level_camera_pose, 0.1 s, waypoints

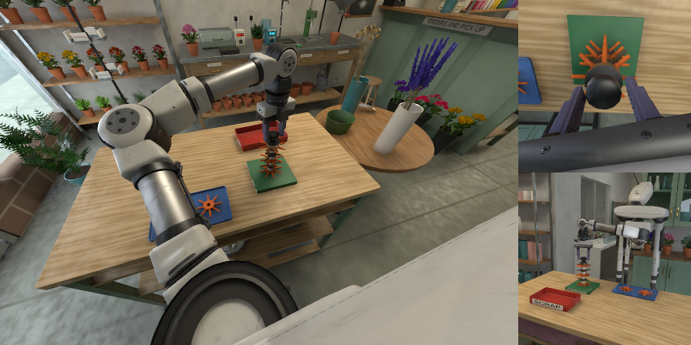R 50 359 490, -1 100 0, 85 1 53, 52. Base. Camera 560, 0 75 66, 100 0 0
R513590372499600500585501553052 B500500500

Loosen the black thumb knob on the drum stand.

R513590372499600500595501468052
